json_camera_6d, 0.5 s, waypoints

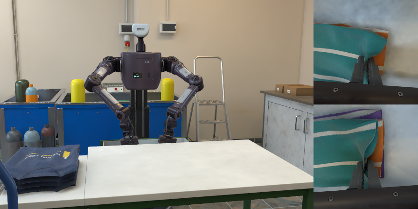R -158 329 2126, 17 97 18, -98 19 -10, 7. L 53 326 2156, -18 98 13, 98 15 16, 6. Base. Camera 1349, 0 -99 -16
{"right": {"position": [-0.158, 0.329, 2.126], "rotation": [0.133, 0.158, -0.978, -0.977, 0.186, -0.103], "gripper": 0.007}, "left": {"position": [0.053, 0.326, 2.156], "rotation": [-0.134, -0.158, 0.978, 0.975, 0.155, 0.158], "gripper": 0.006}, "base": [0.000, 0.000, 0.000]}

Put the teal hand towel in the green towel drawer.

{"right": {"position": [-0.163, 0.329, 2.125], "rotation": [0.156, 0.157, -0.975, -0.980, 0.145, -0.134], "gripper": 0.023}, "left": {"position": [0.059, 0.325, 2.157], "rotation": [-0.157, -0.155, 0.975, 0.980, 0.101, 0.174], "gripper": 0.023}, "base": [0.000, 0.000, 0.000]}
